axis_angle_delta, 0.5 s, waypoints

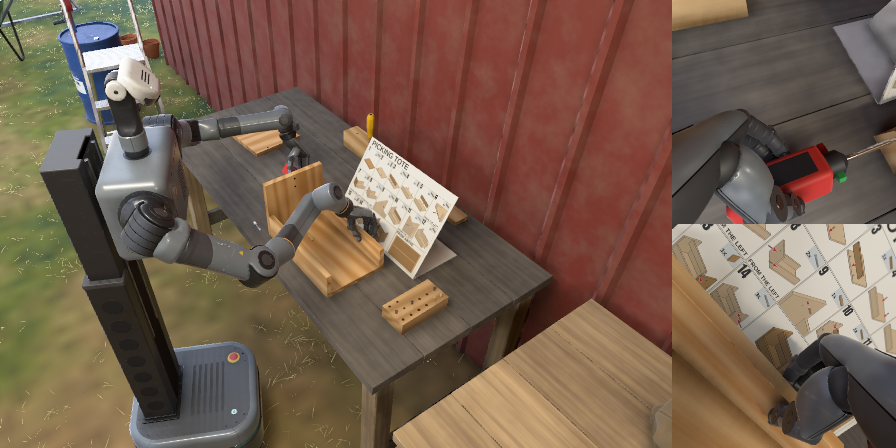R 648 86 856, 12 -23 -97, 89 45 0, 11, tips 17 33 123, 25 60 125, 6 61 124, -14 61 121. L 466 478 849, -29 -64 -71, -74 -33 59, 35, tips 16 -20 124, 26 -71 124, 6 -71 125, -15 -72 121. Base. Camera 384 -1204 2048, 10 75 -66, 99 -15 -1

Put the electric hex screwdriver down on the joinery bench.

right position: 0.0 -0.1 0.0; rotation: -0.08 -0.44 -0.89 0.4; gripper: 0.0; thumb: 1.0 4.8 -3.0; index: -0.3 -3.2 -1.7; middle: 0.0 -1.5 -0.8; ring: 0.1 -1.0 -0.4
left position: -3.9 4.8 0.3; rotation: 0.46 -0.89 0.02 27.4; gripper: 2.0; thumb: 0.9 -5.3 -2.5; index: -0.3 3.1 -1.2; middle: 0.0 2.2 -0.9; ring: -0.3 0.5 -0.1
base: 0.0 0.0 0.0
